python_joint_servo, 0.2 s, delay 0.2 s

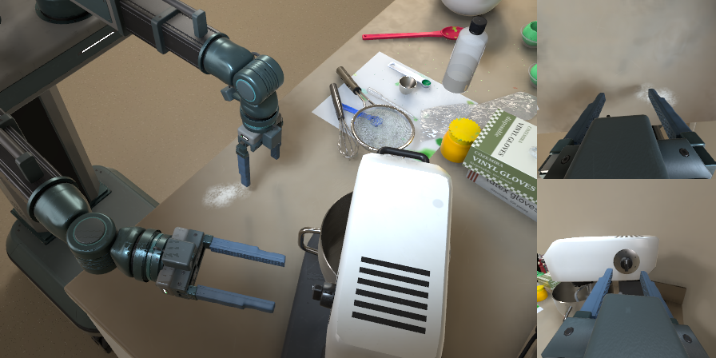R joints 3 79 122 90 -30 -83, 865 -96 289, 89 45 0, 45 -89 -12, 50. L joints 0 81 81 0 -90 0, 614 170 51, 0 0 -100, 0 -100 0, 80. Torso joints 711. Camera 1053 -320 913, -38 45 -81, 76 65 0
right.servo_j([0.056, 0.079, 0.122, 1.568, -0.523, -1.445])
right.gripper.move(0.050)
left.servo_j([0.000, 0.081, 0.081, 0.000, -1.570, -0.003])
left.gripper.move(0.080)
torso.move(0.711)

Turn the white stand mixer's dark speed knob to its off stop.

right.servo_j([0.068, 0.072, 0.115, 1.564, -0.536, -1.442])
